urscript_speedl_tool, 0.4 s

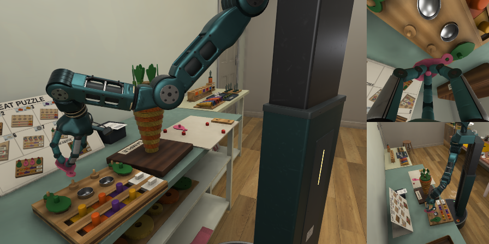R -358 306 617, -34 94 -8, -34 -20 -92, 9, tips 0 -12 152, 11 6 152, -12 7 152. Base. Camera 1185, -1 30 95, 100 3 0

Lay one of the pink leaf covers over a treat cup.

speedl(in_tool([-0.030, 0.079, 0.035, -0.10, -0.06, 1.71]), a=5)
rq_move(255)
set_thumb([0.000, 0.000, 0.000])
set_index([0.000, 0.000, 0.000])
set_middle([0.000, 0.000, 0.000])
set_base([0.000, 0.000, 0.000])
